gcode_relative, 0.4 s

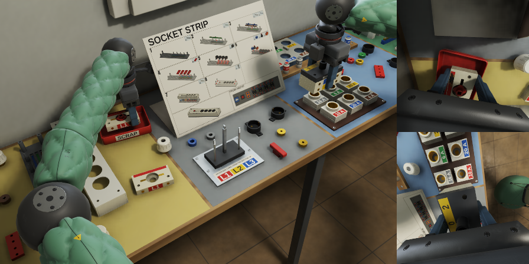R 768 -339 157, 0 0 -100, -100 -9 0, 56. L 1024 139 48, 0 0 -100, -99 12 0, 56. Camera 148 323 747, 68 -31 -67, -46 -89 -5

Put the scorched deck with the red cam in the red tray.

T1 G91 G1 X-0.2 Y0.4 Z0.3 A0.0 B0.0 C0.0 S45.5
T2 G91 G1 X-0.1 Y0.1 Z-22.9 A0.0 B0.1 C0.3 S45.6
